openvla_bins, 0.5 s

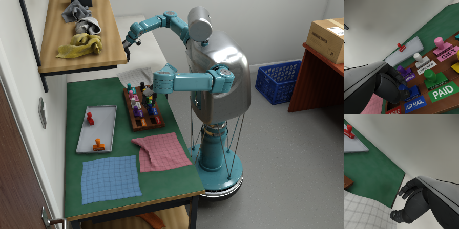R -314 -343 2024, -1 79 61, -99 9 -13, 44, tips 15 17 125, 22 76 125, 4 77 125. L -124 -53 1757, -5 81 58, 88 -24 41, 13, tips 15 -32 124, 21 -59 126, 4 -62 125. Base. Camera 1901, 1 -79 -61

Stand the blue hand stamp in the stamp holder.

128 128 128 128 128 128 116 128 128 128 128 128 128 128 128 128 128 129 129 128 128 128 0 128 128 128 128 128 128 128 128 128 128 128 128
